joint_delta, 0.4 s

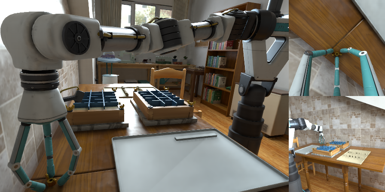R joints 71 58 -55 34 71 -86 -57, 537 -773 12, 0 -1 -100, 87 49 0, 27, tips 0 -20 199, 17 10 200, -17 10 200. Torso joints 272. Base. Camera 837 -587 288, -97 2 -26, 1 100 5

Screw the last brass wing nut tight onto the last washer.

R500500500499500500499485t500509500i493495500m508495500 B500500500
